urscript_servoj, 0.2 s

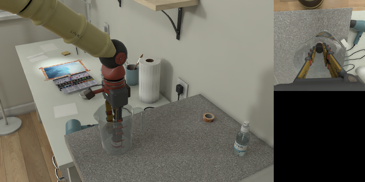R joints -10 41 27 64 0 48 10, 728 129 70, -1 0 -100, 0 100 0, 25. Torso joints 356. Camera 462 -545 667, 39 76 -52, 89 -46 0
servoj([-0.1803, 0.7075, 0.4654, 1.1230, 0.0038, 0.8462, 0.1785])
rq_move(207)
set_torso([0.356])

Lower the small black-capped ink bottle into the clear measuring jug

servoj([-0.1817, 0.7092, 0.4653, 1.1221, 0.0025, 0.8464, 0.1806])
rq_move(173)
